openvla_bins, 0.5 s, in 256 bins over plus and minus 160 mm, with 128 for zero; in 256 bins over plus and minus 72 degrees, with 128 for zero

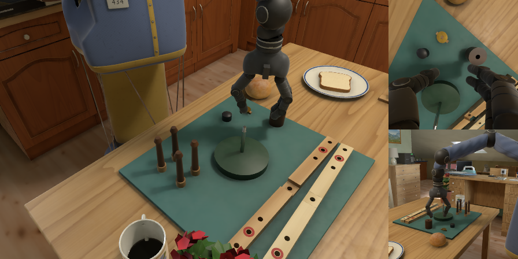R 181 -59 810, 3 76 65, 98 10 -16, 62, tips 0 -43 176, 15 42 178, -15 42 178. Camera 577, -2 -76 -65

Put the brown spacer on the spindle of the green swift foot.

148 117 131 128 132 132 103 128 128 128 128 128 128 128 128 128
